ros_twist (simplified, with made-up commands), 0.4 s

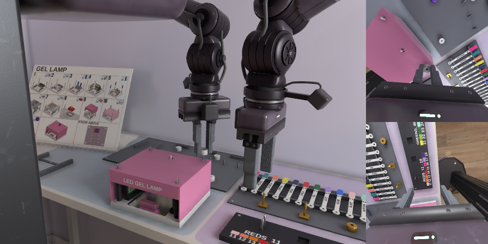R 275 -162 143, 0 0 -100, -99 -10 0, 70. L 365 22 120, -1 -2 -100, 83 -55 0, 18. Base. Camera -205 -376 375, 75 61 -27, 63 -78 1

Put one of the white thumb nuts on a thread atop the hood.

right_twist: {linear: {x: 0.000, y: 0.000, z: 0.000}, angular: {x: 0.00, y: 0.00, z: 0.00}}
right_gripper: {position: 0.070}
left_twist: {linear: {x: -0.001, y: 0.001, z: -0.025}, angular: {x: 0.00, y: 0.00, z: 0.00}}
left_gripper: {position: 0.000}
cmd_vel: {linear: {x: 0.000, y: 0.000}, angular: {z: 0.000}}
